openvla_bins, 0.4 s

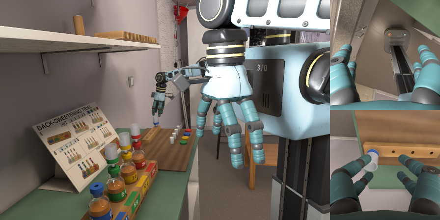R -46 16 1341, -14 95 27, -19 24 -95, 47, tips 19 -31 131, 19 31 131, -19 32 131, -19 -32 131. L 106 56 379, 6 97 25, -26 -22 94, 112, tips 19 66 131, 19 -66 131, -19 -66 131, -19 66 131. Base. Camera 485, -6 -97 -25

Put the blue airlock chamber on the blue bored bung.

130 128 144 128 128 128 107 128 128 128 128 128 128 128 128 128 128 128 128 128 128 128 128 128 128 255 128 128 128 128 128 128 128 128 128 128 128 128 128 128 128
